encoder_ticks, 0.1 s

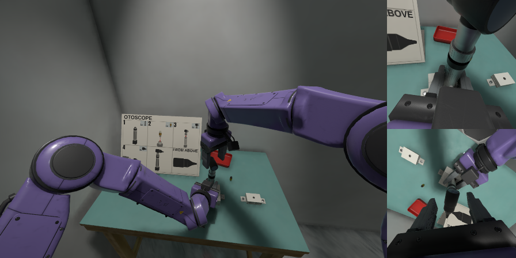R joints 149 -2 24 82 146 81 150, 535 -86 225, 0 1 -100, -54 84 0, 64. L joints 120 -2 44 108 -142 -60 150, 542 -87 78, 81 -38 -45, -42 -91 0, 30. Torso joints 678. Camera 139 -2 615, 84 -2 -54, -2 -100 0
3744,2022,2319,2984,3712,2969,3753,64,3412,2025,2549,3282,435,1366,3750,30,678

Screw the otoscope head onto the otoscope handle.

3707,2100,2409,2979,3575,3003,3380,64,3411,2024,2548,3280,436,1364,3749,20,679
